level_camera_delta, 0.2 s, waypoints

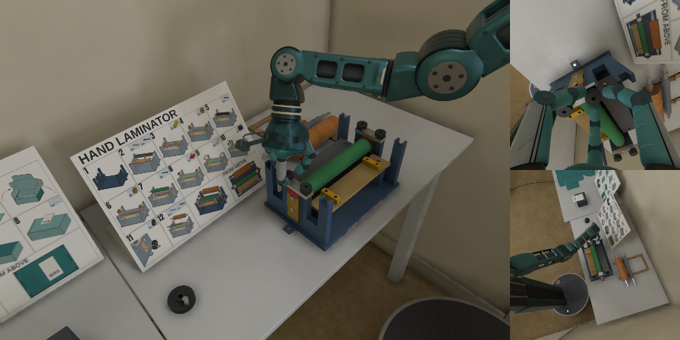R 37 539 601, 5 99 14, 28 -15 95, 30, tips 0 -24 151, 19 11 152, -20 12 152. Base. Camera 695, -5 66 75, 100 7 0

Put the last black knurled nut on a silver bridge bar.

R498499500500441500499t500502499i500500500m501499500 B500500500
